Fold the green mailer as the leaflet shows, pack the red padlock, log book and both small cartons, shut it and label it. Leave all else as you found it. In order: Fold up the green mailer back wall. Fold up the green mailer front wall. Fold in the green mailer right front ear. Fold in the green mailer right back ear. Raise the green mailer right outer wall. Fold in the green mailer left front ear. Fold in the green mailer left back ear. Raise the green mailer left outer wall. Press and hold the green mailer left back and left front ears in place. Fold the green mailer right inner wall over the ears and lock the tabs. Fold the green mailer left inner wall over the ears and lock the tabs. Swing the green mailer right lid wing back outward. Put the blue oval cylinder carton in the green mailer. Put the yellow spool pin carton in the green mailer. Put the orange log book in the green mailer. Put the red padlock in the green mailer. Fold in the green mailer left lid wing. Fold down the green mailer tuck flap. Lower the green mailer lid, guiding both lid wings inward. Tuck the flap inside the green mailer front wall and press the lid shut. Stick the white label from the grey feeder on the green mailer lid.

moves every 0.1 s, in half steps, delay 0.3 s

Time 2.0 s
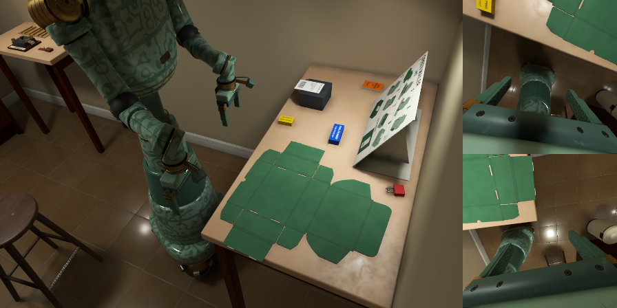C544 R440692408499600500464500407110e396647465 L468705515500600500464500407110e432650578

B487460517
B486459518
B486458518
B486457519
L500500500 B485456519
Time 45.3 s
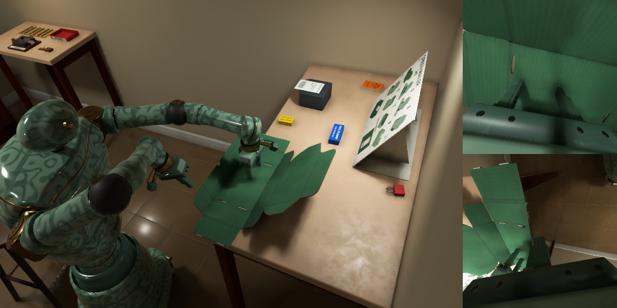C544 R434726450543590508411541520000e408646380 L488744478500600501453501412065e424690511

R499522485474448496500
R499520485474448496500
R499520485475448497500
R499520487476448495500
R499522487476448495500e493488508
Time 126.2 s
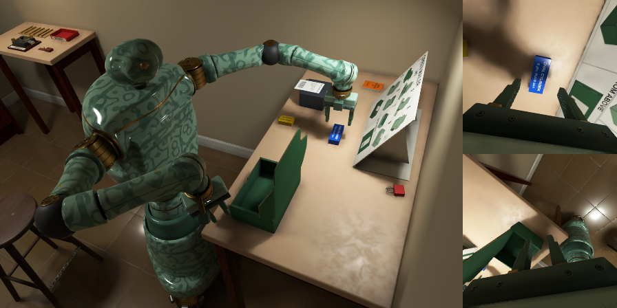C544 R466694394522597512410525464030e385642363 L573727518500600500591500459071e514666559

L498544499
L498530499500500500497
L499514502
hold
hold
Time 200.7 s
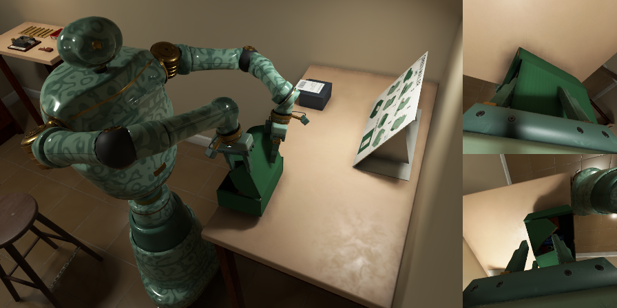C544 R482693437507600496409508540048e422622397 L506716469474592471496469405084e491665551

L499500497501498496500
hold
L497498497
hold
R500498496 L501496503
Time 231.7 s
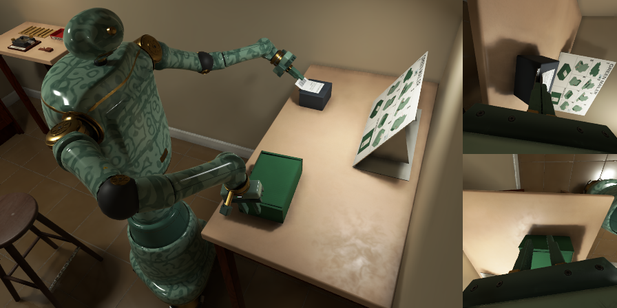C544 R487716412521597506405519523029e421635368 L550723591570557458549418470000e442688593

L509450493
L511442493
L509438493
L507436488
L502442477
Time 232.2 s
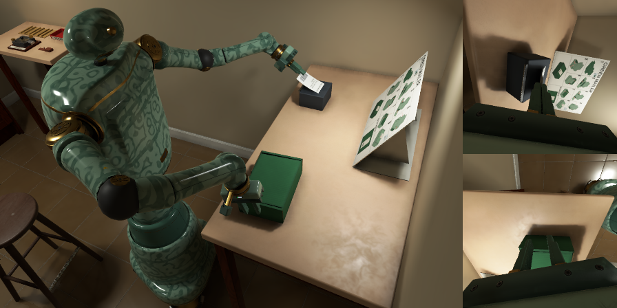C544 R487716412521597506405519523029e421635368 L552713590570557458549418470000e443684595

L490458453500498500500
L476482429e470520510
L466498414500498500500e465528508
L466502414500498500500e468524505
L466502414500498500500e475518503
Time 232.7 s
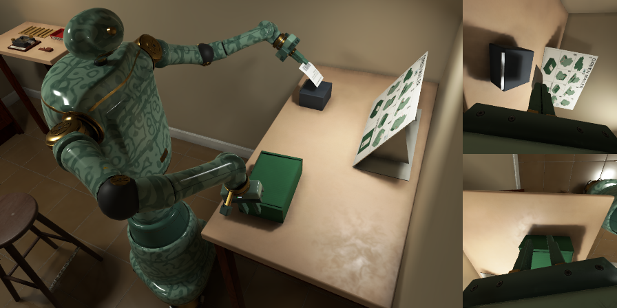C544 R487716412521598506405519523029e421635368 L552700585571557458549418471000e443681597

L466502414498498499500e480520497
L464504414498498499500e486522492
L464504414500498500500e490524486
L466504414500498500500
L466504414500498500500
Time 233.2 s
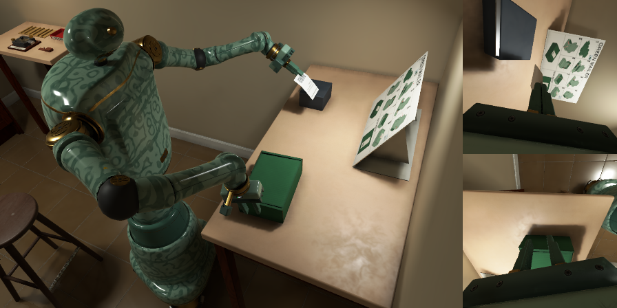C544 R487716412521598506405519523029e421635368 L543701560572557460550418472000e435688598

L466504414500498500500
L466502414500498500500
L468502415499498502500
L466504414499498502500
L466504414500498500500
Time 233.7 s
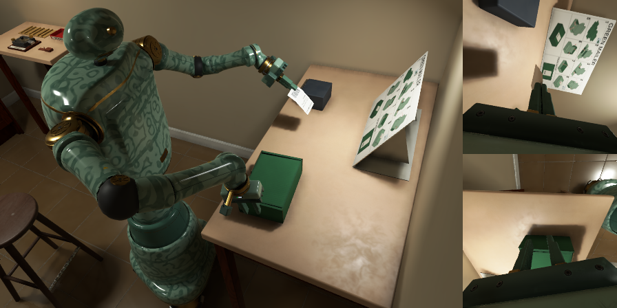C544 R487716412521598506405519523029e421635368 L534702540573557462550418473000e434693593

L466504414498498499500
L466504414500498500500
L466504414500498500500
L466504414500496500500
L466502414
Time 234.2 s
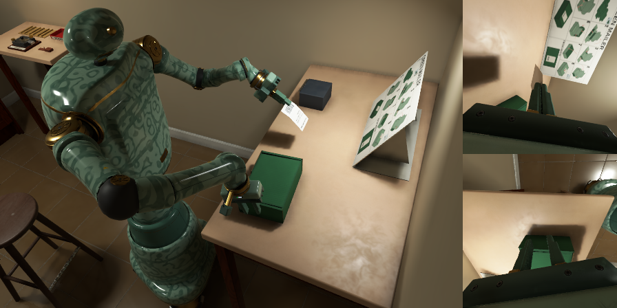C544 R487716412521598506405519523029e421635368 L526703518573557463551418474000e436702581

L466502414500498500500
L466504414500498500500
L466506414500496500500
L465504416e496514426
L465504416500498500500e497510428
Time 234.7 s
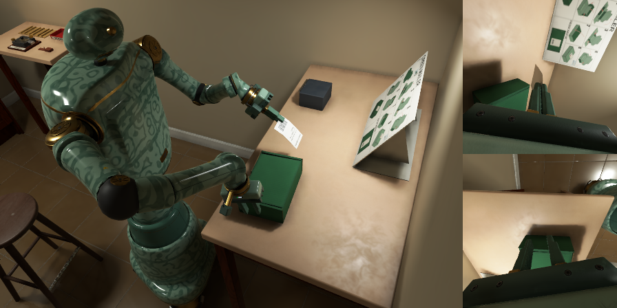C544 R487716412521598506405519523029e421635368 L517703495574557465552418475000e437710563

L466504414500498500500e493506427
L466504414500498500500e490502426
L464504414499498502500e477504419
L463504416499496502500e469504413
L466504419e473498424
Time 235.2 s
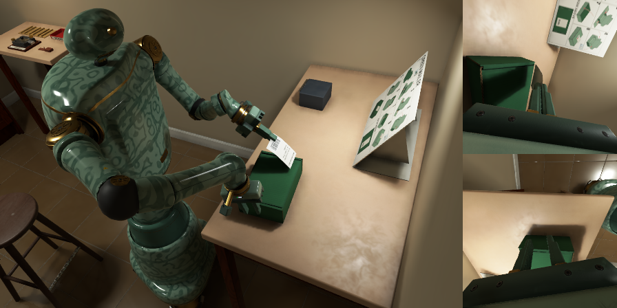C544 R487716412521598506405519523029e421635368 L508705473575557467552418477000e436713543

L479502449
R499500502 L492500482
hold
hold
hold
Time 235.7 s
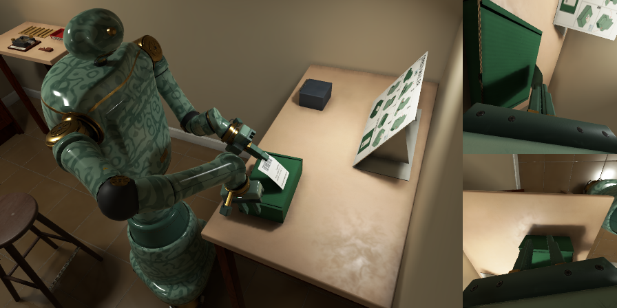C544 R487716411521597506405519523029e421635368 L499705453576558469553418478000e430713524

hold
L496516499500504500500
R504498506499502502500 L493532497500506500500
R532500529504512512500 L485544501e479514522
R560500557506522524500 L480544507e463518518
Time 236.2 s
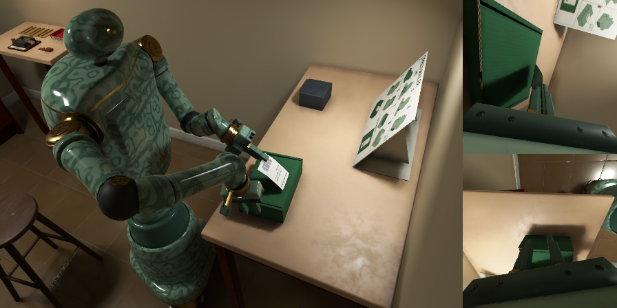C544 R487716412521597506405519523029e421635368 L500705453576557468553418478000e430713525

R570504580507524526500 L479548511e462518520
R563504592507520522500 L481546510
R548510599 L485540507
R535514599501504503500 L489532502
R522528577 L493520502
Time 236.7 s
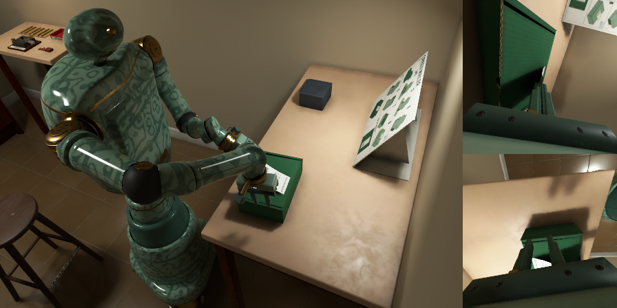C544 R497716422509599508406506535029e433638381 L496716454575558467552418476000e424717529

R513538550
R507534522
R502524505
R498518499
R498514499
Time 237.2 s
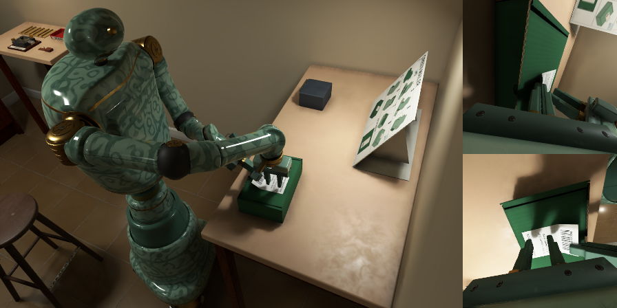C544 R506722443503599510408499540029e444645402 L493723455575557466552418477000e421718533

R498512499
hold
hold
L498494499500500500513
L498492499
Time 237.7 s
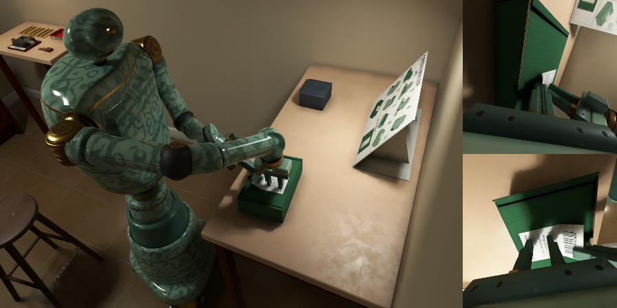C544 R506726444505599509408501540028e445647403 L493723455575557466552418477000e421718533

hold
L496492500
L492492505
L488488508
L484486509
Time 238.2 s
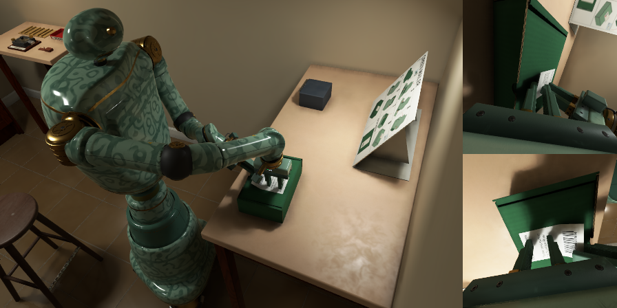C544 R506726444505599509408501540028e445647403 L493722455575557466552418477013e421718532

L482486513e493504508
L489488528
R498508499 L498488544
R497490501 L506490558
R493472502501500503538 L509492567502502501540e499502553
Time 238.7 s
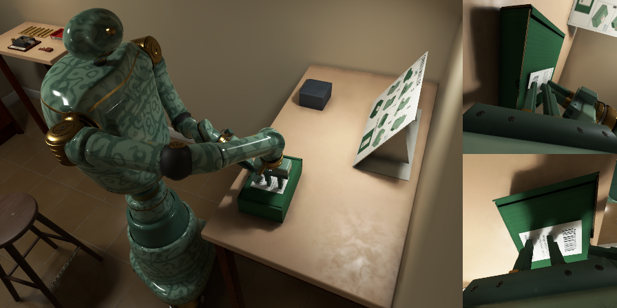C544 R506726444505599509408501540028e445647403 L489719457575557466552418477013e419719533

R488466504 L509480583503504510540e507498554
R481474506 L508468597504506519540e510496542
R479482509 L509460602504508523540e513496528
R482488508 L509460602504510523532e520494520
R488508504 L509460602504510523500e529492513
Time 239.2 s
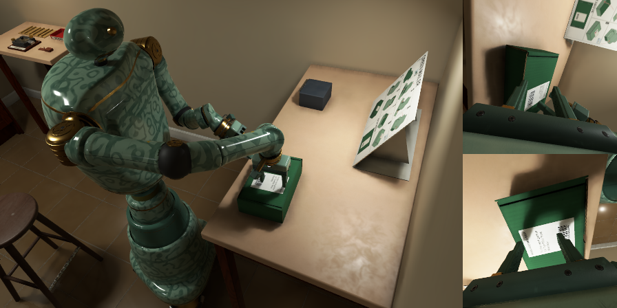C544 R504721444504599510408500540066e444644402 L491715475571561466556421475058e418720544

R495528502 L506462596505508521500e535488509
R498532499 L505474562503506514500e526490504
R500524500 L502490524
R498518499
R498516499
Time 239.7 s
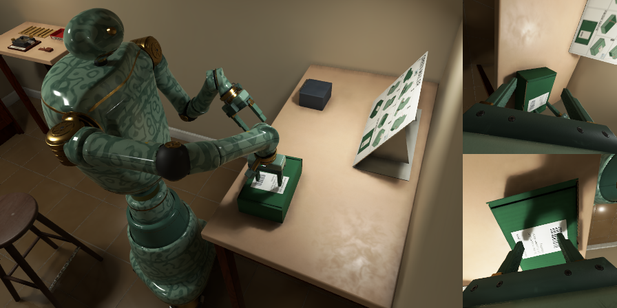C544 R501724446504599510408500540066e444644400 L494705501555575463567434467090e425717550

hold
hold
hold
hold
hold
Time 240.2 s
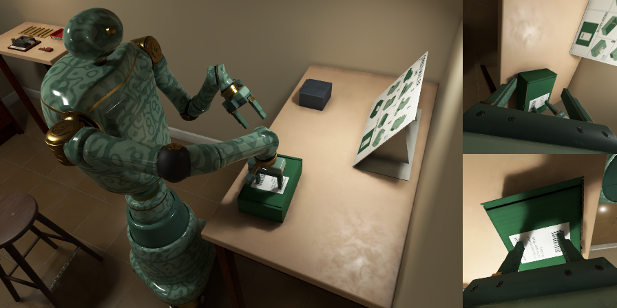C544 R501726446505599509408501540066e444646401 L493705502554575463568435466090e425717550

L503500499
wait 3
R498478499
R492450493500496500524
R475436476498488493500 L500500500
R455444455494480487500
